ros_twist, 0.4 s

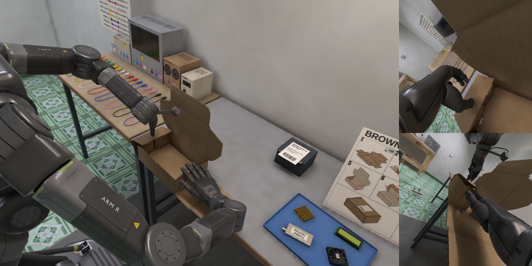R 428 -248 798, 14 52 -84, 19 82 54, 29, tips 55 104 75, 27 143 97, 5 153 102, -18 146 97, -40 124 84. L 464 45 906, 10 14 -98, -57 -80 -17, 42, tips 15 -18 124, 24 -75 125, 6 -75 125, -10 -40 66, -22 -39 60. Base. Camera -13 -678 1555, 57 55 -61, 72 -69 6

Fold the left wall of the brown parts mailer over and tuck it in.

right_twist: {linear: {x: 0.000, y: 0.000, z: 0.000}, angular: {x: 0.00, y: 0.00, z: 0.00}}
right_gripper: {position: 0.015}
right_thumb: {thumb_x: 0.000, thumb_y: 0.000, thumb_z: 0.000}
right_index: {index_x: 0.000, index_y: 0.000, index_z: 0.000}
right_middle: {middle_x: 0.000, middle_y: 0.000, middle_z: 0.000}
right_ring: {ring_x: 0.000, ring_y: 0.000, ring_z: 0.000}
right_little: {little_x: 0.001, little_y: -0.001, little_z: 0.003}
left_twist: {linear: {x: -0.001, y: -0.004, z: -0.029}, angular: {x: 0.00, y: 0.00, z: 0.00}}
left_gripper: {position: 0.042}
left_thumb: {thumb_x: 0.000, thumb_y: 0.000, thumb_z: 0.000}
left_index: {index_x: 0.000, index_y: 0.000, index_z: 0.000}
left_middle: {middle_x: 0.000, middle_y: 0.000, middle_z: 0.000}
left_ring: {ring_x: 0.000, ring_y: 0.000, ring_z: 0.000}
left_little: {little_x: 0.000, little_y: 0.000, little_z: 0.000}
cmd_vel: {linear: {x: 0.000, y: 0.000}, angular: {z: 0.000}}
